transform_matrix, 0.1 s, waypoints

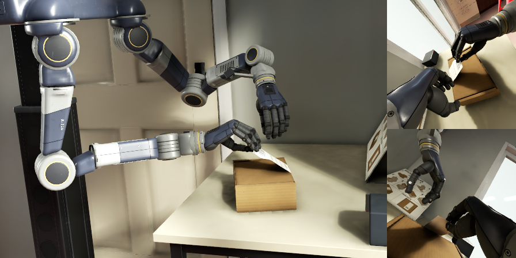R 500 42 143, 81 22 -54, 52 15 84, 0, tips 15 40 124, 21 51 125, 5 52 125, -12 47 121, -27 49 109. L 510 161 153, 0 0 -100, -45 89 0, 36, tips 15 -22 124, 21 -73 125, 4 -73 126, -12 -73 122, -28 -75 109. Base. Camera 817 -1288 498, -34 92 -21, 94 33 -7
right matrix: -0.267 0.519 0.812 0.500 0.964 0.147 0.223 0.042 -0.003 0.842 -0.539 0.143; gripper: 0.000; thumb: 0.015 0.040 0.124; index: 0.021 0.051 0.125; middle: 0.005 0.052 0.125; ring: -0.012 0.047 0.121; little: -0.027 0.049 0.109
left matrix: -0.892 -0.453 0.000 0.510 -0.453 0.892 -0.002 0.161 0.001 -0.002 -1.000 0.153; gripper: 0.036; thumb: 0.015 -0.022 0.124; index: 0.021 -0.073 0.125; middle: 0.004 -0.073 0.126; ring: -0.012 -0.073 0.122; little: -0.028 -0.075 0.109
base: 0.000 0.000 0.000

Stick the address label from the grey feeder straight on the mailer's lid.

right matrix: -0.267 0.529 0.805 0.486 0.964 0.146 0.223 0.038 0.000 0.836 -0.549 0.122; thumb: 0.017 0.047 0.121; index: 0.021 0.044 0.122; middle: 0.005 0.049 0.124; ring: -0.012 0.046 0.121
left matrix: -0.892 -0.453 0.001 0.510 -0.453 0.892 -0.002 0.162 0.000 -0.002 -1.000 0.153; thumb: 0.015 -0.021 0.125
